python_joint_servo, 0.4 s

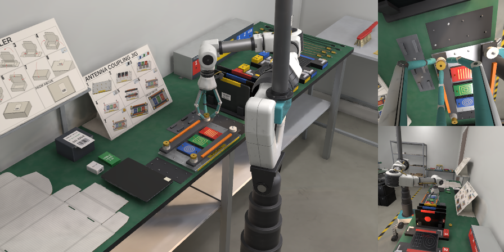R joints 53 85 -60 109 -96 82 81, 400 -417 51, 0 0 -100, -54 84 0, 33, tips 0 -23 199, 20 11 200, -19 12 199. Torso joints 341. Base. Camera -358 1534 1368, 33 -77 -55, -92 -40 0
arm.servo_j([0.932, 1.489, -1.046, 1.906, -1.677, 1.440, 1.411])
arm.gripper.move(0.033)
arm.move_thumb(0.000, -0.023, 0.199)
arm.move_index(0.020, 0.011, 0.200)
arm.move_middle(-0.019, 0.012, 0.199)
torso.move(0.341)
base.move(0.000, 0.000, 0.000)

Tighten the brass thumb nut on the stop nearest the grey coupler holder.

arm.servo_j([0.932, 1.487, -1.045, 1.904, -1.676, 1.442, 1.393])
arm.gripper.move(0.026)
arm.move_thumb(0.000, -0.017, 0.199)
arm.move_index(0.016, 0.009, 0.199)
arm.move_middle(-0.017, 0.010, 0.199)
